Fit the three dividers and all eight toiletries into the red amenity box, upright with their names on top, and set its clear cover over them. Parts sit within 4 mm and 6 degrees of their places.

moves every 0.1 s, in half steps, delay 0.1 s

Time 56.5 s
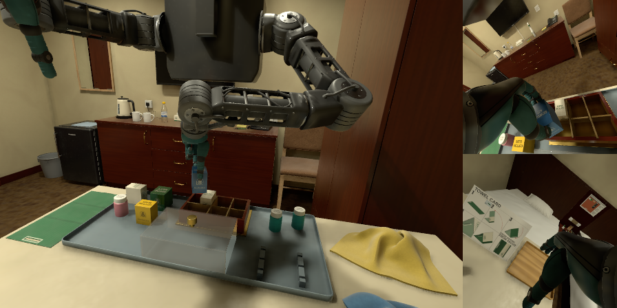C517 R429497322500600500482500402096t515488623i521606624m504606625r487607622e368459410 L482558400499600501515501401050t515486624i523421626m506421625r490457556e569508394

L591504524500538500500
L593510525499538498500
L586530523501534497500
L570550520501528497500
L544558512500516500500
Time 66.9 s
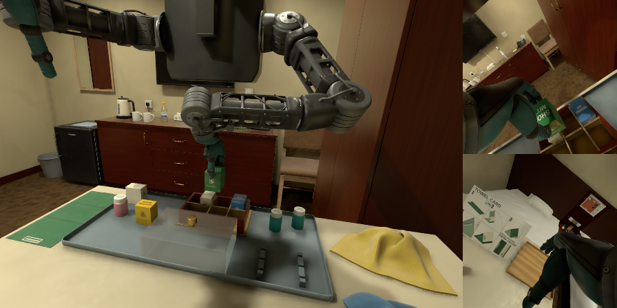C517 R430497322500600500482500402096t515488623i521606624m504606625r487607622e368459410 L492563410499600501481501402050t516486624i524421625m507421625r490458556e570510396

L524544496
L508546499
L500530500
hold
hold
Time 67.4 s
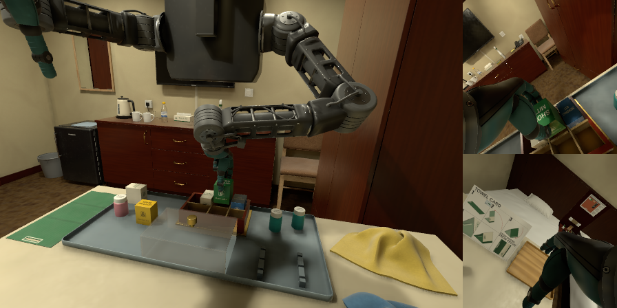C517 R429497322500600500482500402096t515488623i521606624m504606625r487607622e368459410 L495571409500600501481501402050t516486624i524421625m507421625r490458556e572511398

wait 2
L500502500
L498504501501502502500
L499506503
L501508502
L500512500
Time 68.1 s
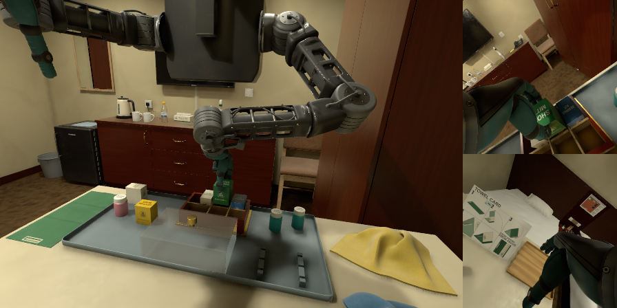C517 R429497322500600500482500402096t515488623i521606624m504606625r487607622e368459410 L494573409499600501480501402050t516486624i524421625m507421625r490458556e572512398

L500512500
L500512500
L500510500
L500510500
L500512500
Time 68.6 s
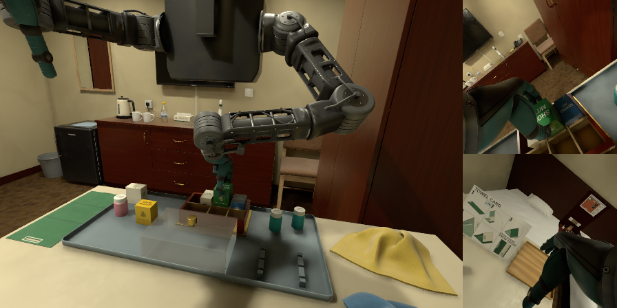C517 R429497322500600500482500402096t515488623i521606624m504606625r487607622e368459410 L494576409499600501480501402050t516486624i524421625m507421625r490458556e572512399

L500512500
L500510500
L500510500
L500512500
L500512500
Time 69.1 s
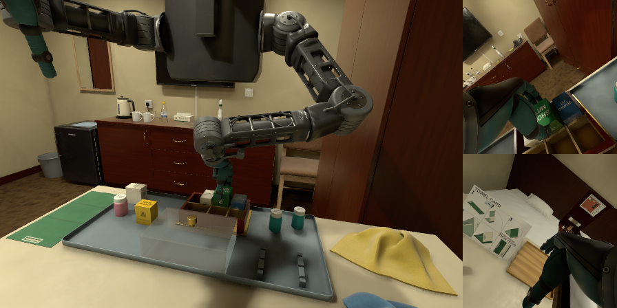C517 R429497322500600500482500402096t515488623i521606624m504606625r487607622e368459410 L495579409499600501480501402050t516486624i524421625m507421625r490458556e571513399

L500510500
L500510500
L500512500
L500512500
L500512500
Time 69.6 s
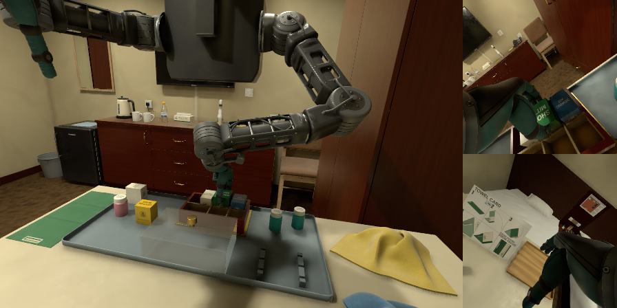C517 R429497322500600500482500402096t515488623i521606624m504606625r487607622e368459410 L495582409499600501480501402050t516486624i524421625m507421625r490458556e571514400

L500510500
L500510500
hold
hold
L500500500
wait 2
